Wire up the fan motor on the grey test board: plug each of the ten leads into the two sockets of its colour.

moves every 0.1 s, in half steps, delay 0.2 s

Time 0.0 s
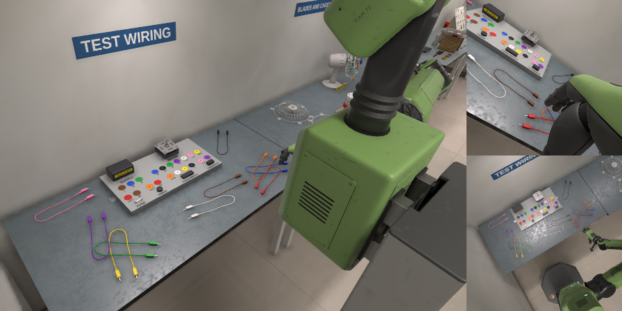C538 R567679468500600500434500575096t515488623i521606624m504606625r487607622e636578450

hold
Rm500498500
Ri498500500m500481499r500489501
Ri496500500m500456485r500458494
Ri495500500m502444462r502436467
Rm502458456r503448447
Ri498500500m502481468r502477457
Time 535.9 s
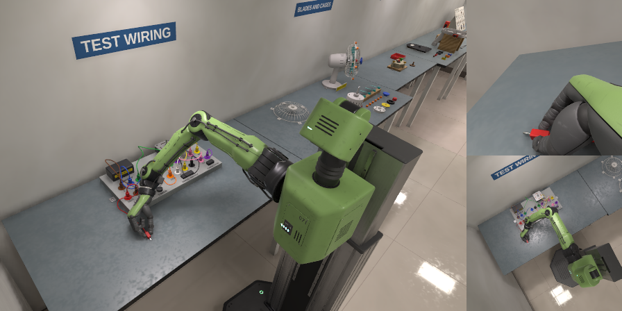C538 R438737435545571445423500437001t516536624i516560626m507543574r490540566e483655494

Rt502526488i505472487
Rm500500497r500500497
Rt502526488m500500497r500500497
Rm500500497r500500497
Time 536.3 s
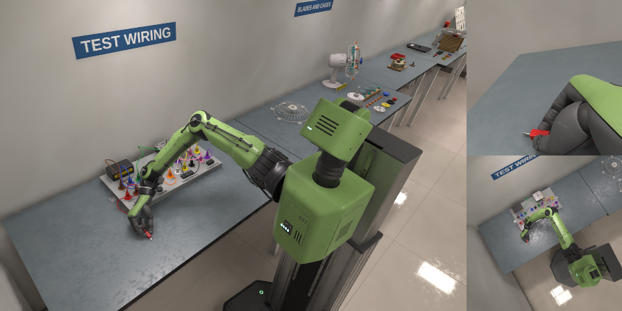C538 R438737435545571445423500437000t516537624i516558626m507543571r490540563e483655494

Ri505473487m500500497r500500497
hold
Rt502525489m500500497r500501497
hold
hold
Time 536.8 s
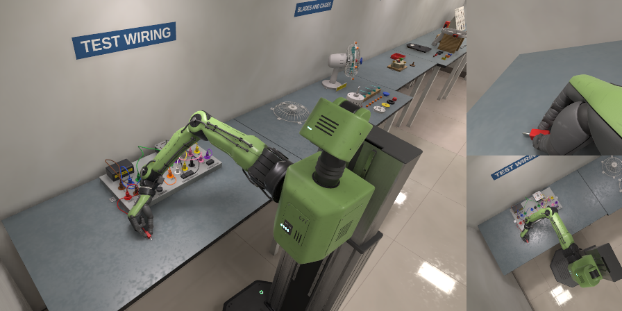C538 R438738436545571445423500437000t516537624i516558626m507544566r490541558e483655494

Rm500501497r500501498
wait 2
R498478500496490499500r499502499
R492452498489480501500
R471428493488474514500t502518493i504480492
R450414488491472529500t501511496i502487495m500501499
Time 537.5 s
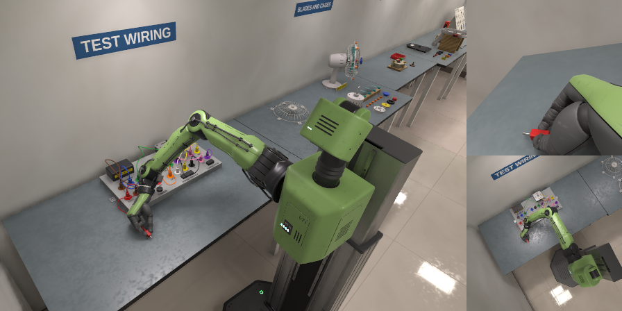C538 R438734436547570446426499433000t516537624i516558626m507545563r490543555e482654494

R427420486498480543500
R415434487504492552500t503513495i497484493
R410450488507500555500t504517494i501481493
R412460489511506556500t504520493i503479492
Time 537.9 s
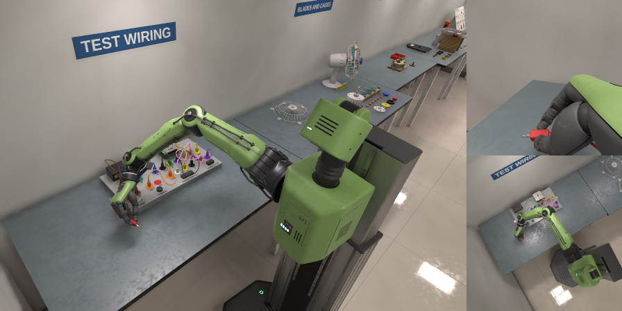C538 R424718433537579451441479422000t514537624i517558626m507546562r489544555e478648490

R415468487515510557500t504523491i504477490m500500501
R417472488517514556500t504525489i505475488
R422472489518516552500t504526488i506473487
R433474489520518546500i504473487
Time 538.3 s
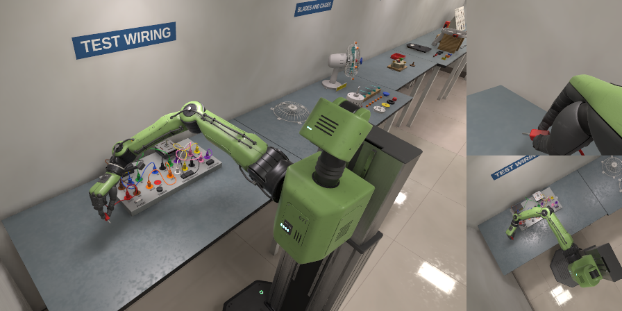C538 R404710431498591459450463421000t516537624i516558626m507546562r489544555e476643488

R444478492517518539500
R456480495516516535500
R466482498516514529500t503523491i504477490
R471482499513514524500t502515495i502484494m500500499
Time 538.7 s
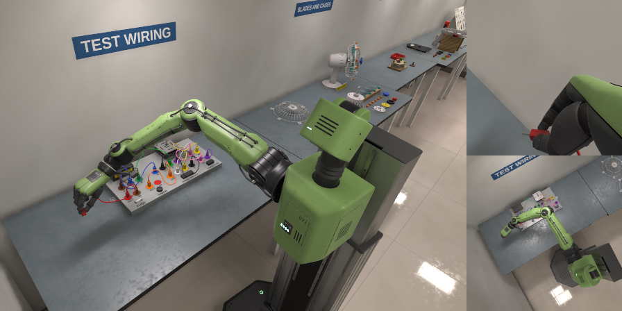C538 R388704430464589474453458422000t516537624i516558626m507546563r489544555e476641488

R480484499512512519500t502512496i502488495
R486490499509508515500i502488496
R494494500504504507500
R498498501501502502500
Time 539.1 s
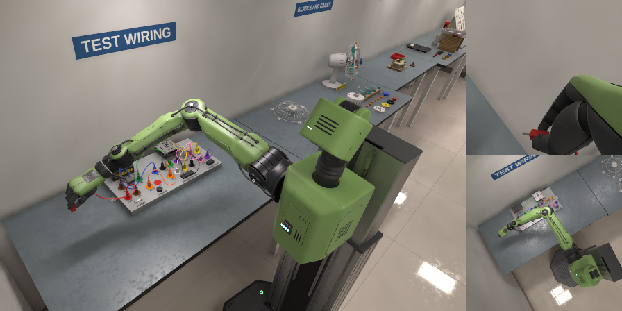C538 R382700430447584487453458422000t516536624i516558626m507546562r489544555e476641488

hold
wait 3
R500500498
hold
hold
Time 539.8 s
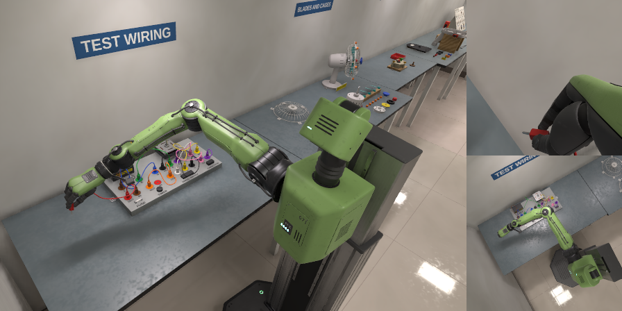C538 R381700431445583489453458422000t517537624i516559626m507546562r489544555e476641488

hold
Rt500512496i502486495m500500501 B499500496
B495500484
B490500466
R503498505 B486501450
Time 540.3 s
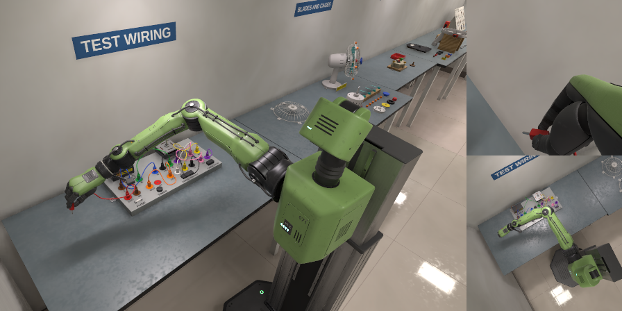C538 R382700432445583489452458423000t517537624i516558626m507546562r489544555e477641489

R502498507 B483501440
B481501436
B481501437
B482501442
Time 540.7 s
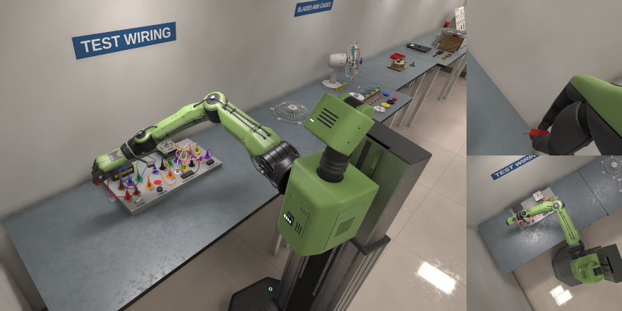C538 R394700467444583498441458431000t516537624i516558626m507546563r489544555e494641505

B486501452
B490500467
B495500484
R498500493
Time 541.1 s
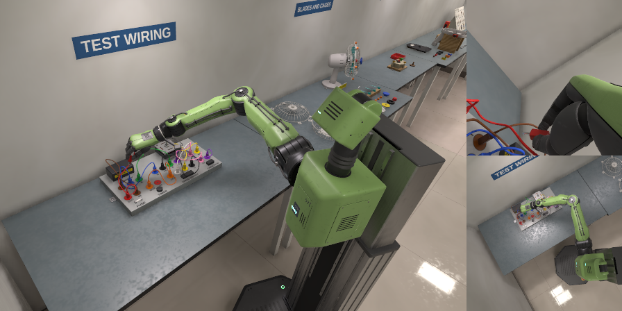C538 R413700500444583507430458442000t516537624i516558626m507546563r489544555e520641522

hold
R499500498
hold
hold
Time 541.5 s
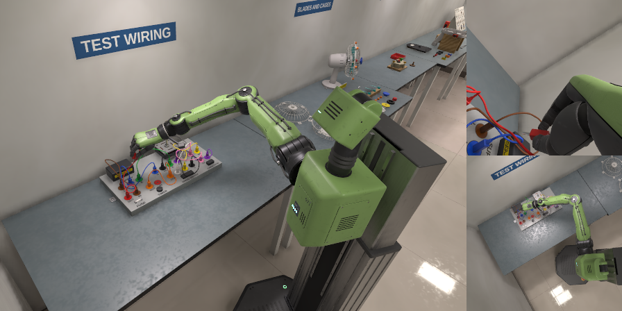C538 R415700502445583508429458443000t516537624i516558626m507546563r489544555e524641524

hold
R502500499499496498500
R506500500497490497500
R511500497497484495500
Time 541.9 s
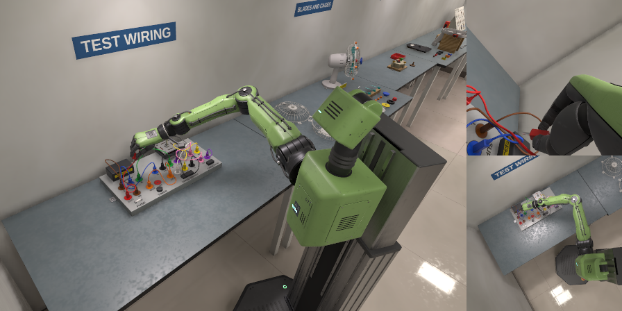C538 R415700502445583507429458443000t516537624i516558626m507546563r489544555e524641524

R512502493500482494500
R507508487507492498500
R500512484514504503500
R498512483517510506500
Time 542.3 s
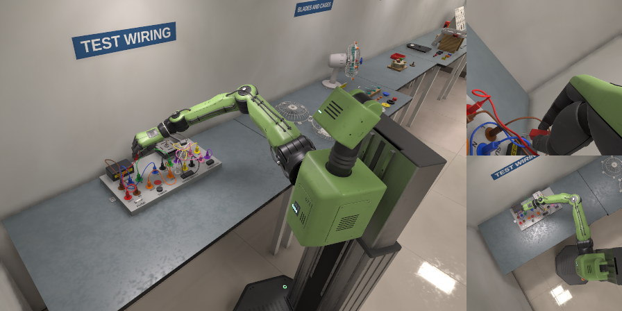C538 R417701501447585501434460436000t516537624i516558626m507546563r489544555e523640524

R499510487517512506500
R500508490517512506500
R504506493515512506500
R506506493515514506500
